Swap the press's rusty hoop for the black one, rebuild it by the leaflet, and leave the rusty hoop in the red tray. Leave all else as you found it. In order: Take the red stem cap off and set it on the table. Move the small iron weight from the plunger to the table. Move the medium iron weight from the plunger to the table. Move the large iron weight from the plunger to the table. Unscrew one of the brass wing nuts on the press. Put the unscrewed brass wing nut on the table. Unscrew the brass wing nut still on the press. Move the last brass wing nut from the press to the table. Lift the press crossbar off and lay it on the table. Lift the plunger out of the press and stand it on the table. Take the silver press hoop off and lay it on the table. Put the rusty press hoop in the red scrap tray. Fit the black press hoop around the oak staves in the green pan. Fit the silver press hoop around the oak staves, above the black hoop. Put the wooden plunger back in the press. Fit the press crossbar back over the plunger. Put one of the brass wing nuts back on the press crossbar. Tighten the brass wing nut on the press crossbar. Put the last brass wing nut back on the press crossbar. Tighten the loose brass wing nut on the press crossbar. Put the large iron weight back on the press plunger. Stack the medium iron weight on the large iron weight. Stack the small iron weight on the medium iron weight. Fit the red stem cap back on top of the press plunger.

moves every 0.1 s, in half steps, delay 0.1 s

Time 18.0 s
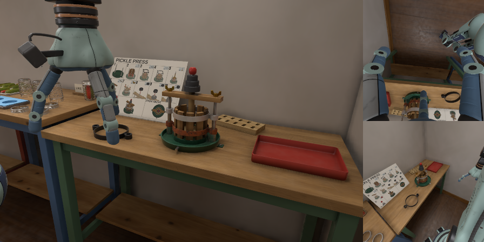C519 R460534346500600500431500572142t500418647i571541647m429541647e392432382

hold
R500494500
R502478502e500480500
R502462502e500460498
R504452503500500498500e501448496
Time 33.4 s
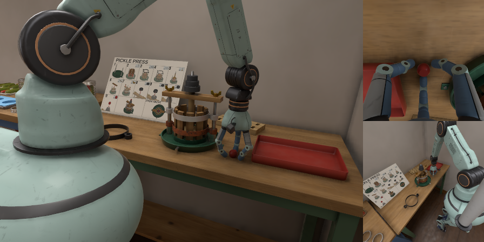C519 R544587427500600500441500581048t500466647i527515647m473515646e507450405

Rt500502500i502501500
Rt500505501i496498501m495503501
Rt500505501
Ri496498501
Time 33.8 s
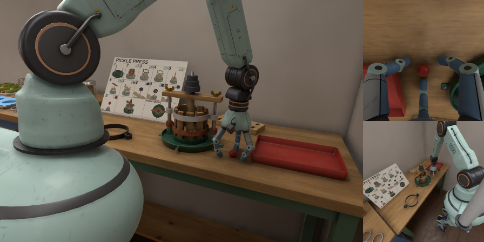C519 R544587427500600500441500581063t500461646i536521646m467519646e507450405

Ri497498500m499501500
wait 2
Ri498499500m501500501
R500498500m501499501
R500488500m502499501
R500474500i501500500m502499500
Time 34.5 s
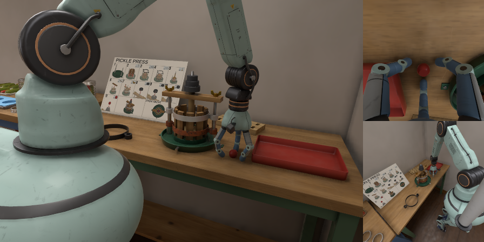C519 R544587427500600500441500581058t500464647i531518647m466520647e507450405

R500458500
R500444500t500501500i499499500m502499499
R498430502t500505499i494497498m506496498
R497418504t500501500i499500500m501499500
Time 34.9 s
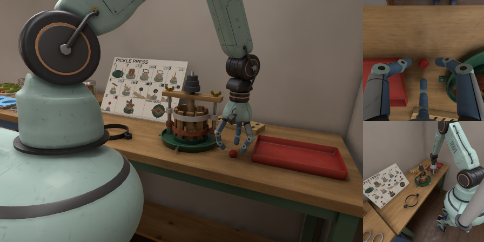C519 R544578427500600500441500581057t500464647i531518647m468519647e503444403

R493406507t500505499i494497499m507496499
R488400511t500499501i502501501m499500501
R481398518t500499500
R476398525
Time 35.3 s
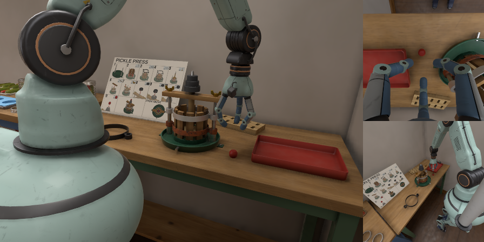C519 R543559428500600500441500581047t500468646i527515646m473516646e493433397

R470402530m499501500
R463408535
R456414542
R451420550
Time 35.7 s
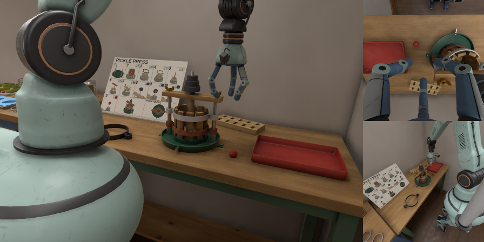C519 R536537434500600500441500581052t500466646i529517647m471517647e481424392

R444428555
R440438558
R435450562
R433466563
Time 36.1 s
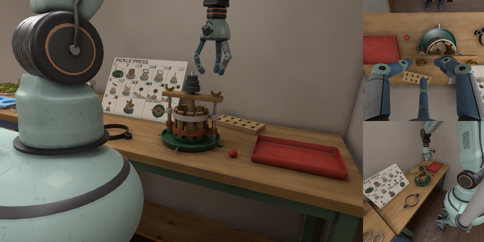C519 R524521446501600500441501581052t500466646i530517647m471517647e471420391

R442490555
R458512541
R477532523
R493546507
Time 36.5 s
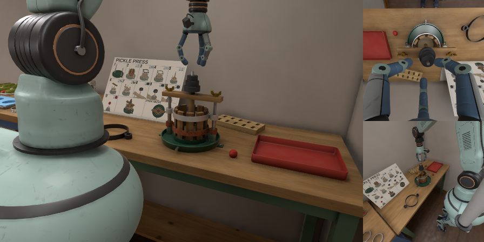C519 R512518457500600500441501581052t500466646i530517647m471517647e467420394

R500544500
R502536500
R502526500
R500522500
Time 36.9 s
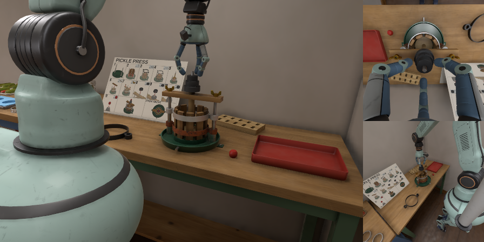C519 R511527459500600500441500581052t500466646i530517647m471517647e469422397

hold
R500504500
R500500500
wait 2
R498498500t500504500i496498500m504498500
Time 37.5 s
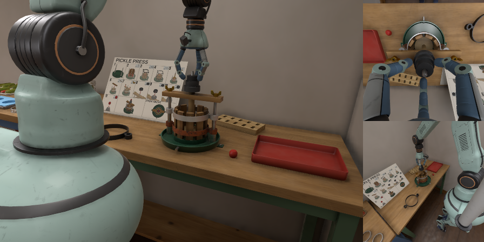C519 R511530459500600500441500581052t500466646i530517647m471517647e470422398

R496496501500498500500
Rt500504500i496498500m504498500
R500500500t500504500i496498500m504497500
Rt500504500i496498500m504497500
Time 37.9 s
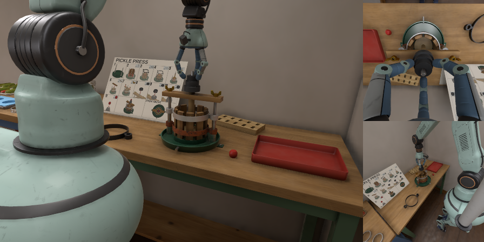C519 R510529459500600500440500580044t500470646i526515647m475515647e469422398

Rt500504500i496497500m504497500
Rt500504500i496497500m504498500
Rt500504500i496497500m505498500
Rt500504500i499500500m501500500
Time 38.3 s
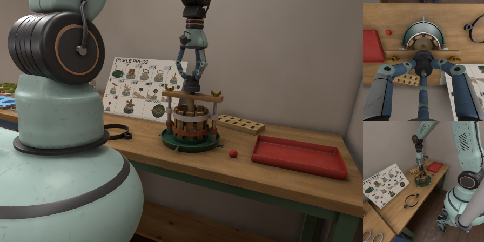C519 R511529459500600500440500580035t500475646i522512647m478512647e469422398

Rt500502499i496498498m504498498
Rt500506497i489495495m510494495
Rt500511495i483491492m516490492
R500498500t500512495i483490492m517490492
R500484500m517491492
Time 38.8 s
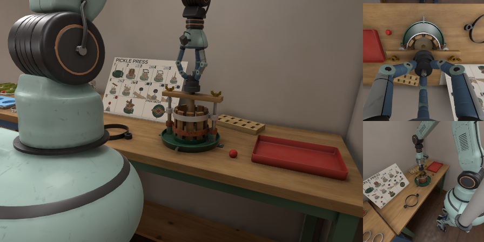C519 R511529459500600500440500580031t500476646i521512646m480511646e469422398

R500468500i484491492
R498454500m516492492
R500440500
R498430500
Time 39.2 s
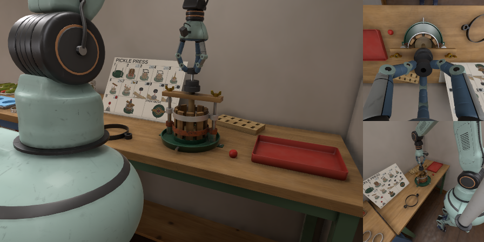C519 R510522459500600500440500580031t500476646i521511646m480511646e468421396

R494428501
R479436505
R460450511
R437486518
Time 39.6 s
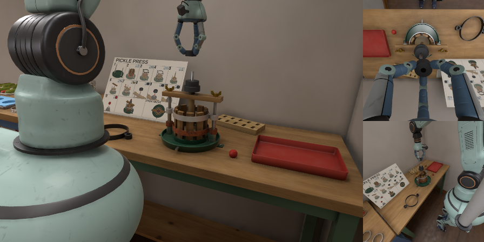C519 R507507459500600500440500580031t500476646i521511646m480511646e464418391

R420524523
R418556523
R424574522
R431586519
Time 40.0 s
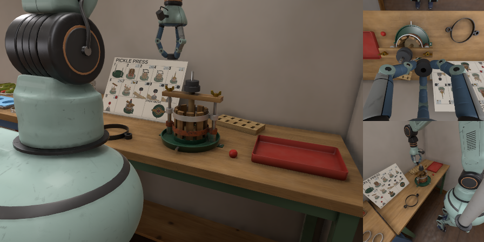C519 R491514464500600500440500580031t500476646i521511646m480511646e460417391

R437592518
R444598514
R450602513
R458602512
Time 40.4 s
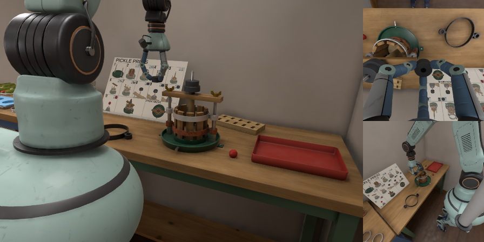C519 R478535468500600500440500580031t500476646i521511646m480511646e459421400

R464606509
R471608508
R475610507
R481612504
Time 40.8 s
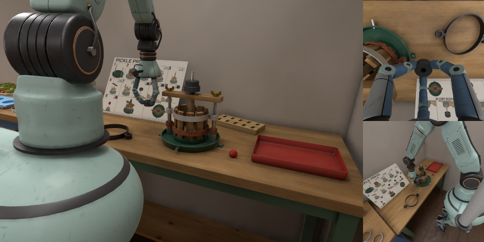C519 R470558470500600500440500580031t500476646i521511646m480511646e459429414

R488610502
R494594501
R498576500
R500550500
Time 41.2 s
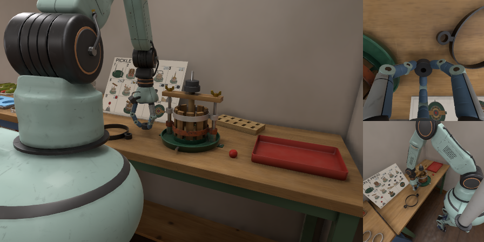C519 R468581470500600500440500580031t500476646i521511646m480511646e461441428

R500530498t500509497i488493495m512494495
R500514498t500503499i496498499m504498499
Rt500499500i501501500m499500500
Rt500497500i503502500m497501500
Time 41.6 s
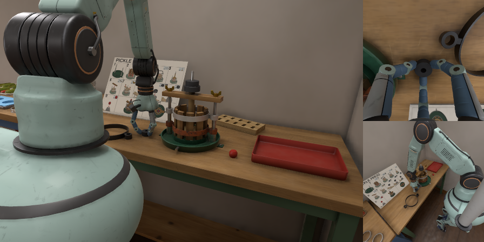C519 R468586470500600500440500580032t500476646i521511646m480511646e462446433

Rt500495500i504502500m496502500
Rt500492500i506504500m493505500
Rt500495500i505503500
Ri503502500m496503500
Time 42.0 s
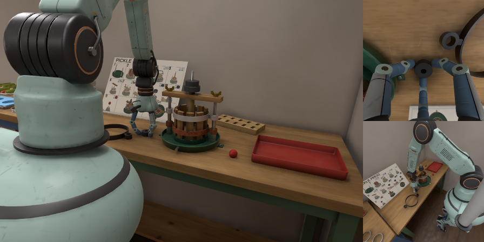C519 R468587470500600500440500580044t500469646i526515646m474514646e462447433

Rm499501500
hold
hold
R500486500t500493500i506504500m494504500
R500468502
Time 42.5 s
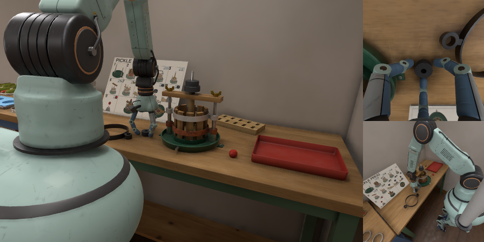C519 R468586470500600500440500580049t500468646i528516646m472516646e462447433

R500452500
R502438500
R504416499
R508398497
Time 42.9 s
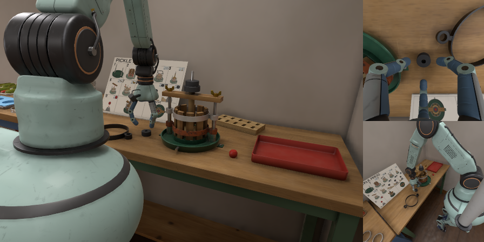C519 R468574470500600500440500580062t500461646i534519647m466520646e461440427

R515390496
R523390495
R531392492
R540396489
